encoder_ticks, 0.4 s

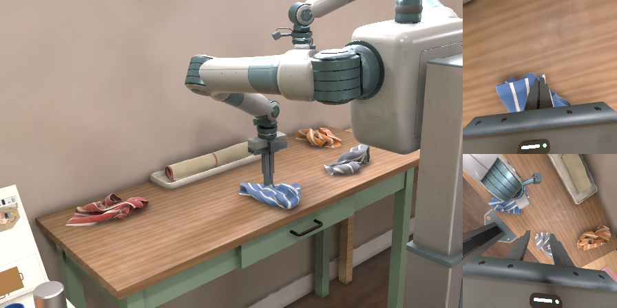R joints 121 32 -121 111 111 -70 23, 554 -161 1167, -1 0 -100, 71 -71 0, 51. L joints 86 10 -119 91 84 -60 74, 564 -5 876, 1 -1 -100, -18 -98 1, 2. Torso joints 838. Base. Camera -717 1181 1622, 73 -59 -34, -64 -77 -4
3427,2413,673,3312,3311,1252,2312,51,3025,2161,691,3088,3003,1371,2890,2,838,0,0,2048

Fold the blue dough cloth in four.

3427,2414,673,3313,3311,1252,2312,51,3049,2198,714,3129,3015,1374,2882,2,838,0,0,2048
